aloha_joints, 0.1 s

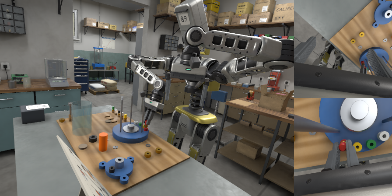R joints 90 5 -110 107 -117 74 -80, 374 56 940, 34 7 -94, 18 -98 0, 14. L joints 139 66 -127 104 -70 95 -103, 400 350 1152, 0 0 -100, 71 -71 0, 110. Torso joints 482. Base. Camera 793 789 1301, -47 -84 -26, -88 46 9
[2.429, 1.152, -2.216, 1.807, -1.223, 1.652, -1.797, 1.00, 1.571, 0.080, -1.911, 1.874, -2.050, 1.283, -1.399, 0.13, 0.482, 0.000, 0.000, 0.000]

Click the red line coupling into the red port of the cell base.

[2.426, 1.149, -2.216, 1.802, -1.222, 1.651, -1.799, 1.00, 1.551, 0.076, -1.928, 1.860, -2.065, 1.269, -1.399, 0.00, 0.481, 0.000, 0.000, 0.000]
